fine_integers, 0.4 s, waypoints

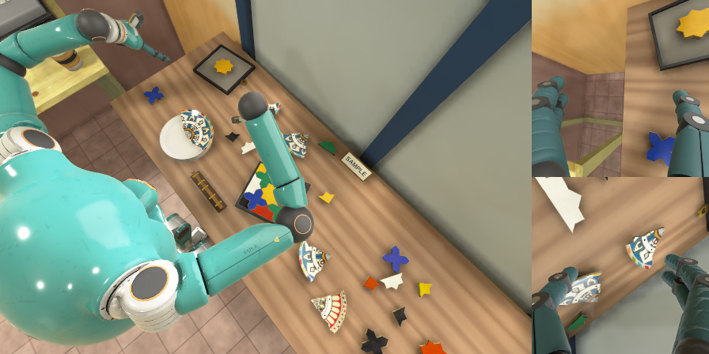R 585 -53 921, 36 19 -91, 54 75 37, 106, tips 0 -62 145, 12 61 147, -12 61 147. L 542 433 993, 61 24 -76, -13 -91 -40, 126, tips 0 75 145, 12 -74 147, -12 -74 147. Base. Camera 263 -365 1636, 23 23 -94, 66 -75 -3
58521,-5291,92099,9134,26693,4435,10579,0,-6217,14542,1152,6089,14659,-1152,6056,14675,54176,43304,99314,-26361,3633,-8590,12610,0,7512,14545,1152,-7408,14653,-1151,-7408,14653,0,0,0

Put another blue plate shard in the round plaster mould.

60525,-9760,90371,15979,25344,3252,10575,0,-6232,14545,1152,6079,14667,-1151,6094,14668,54205,43290,99280,-26361,3632,-8590,12610,0,7515,14544,1152,-7410,14652,-1151,-7410,14652,-9,0,0
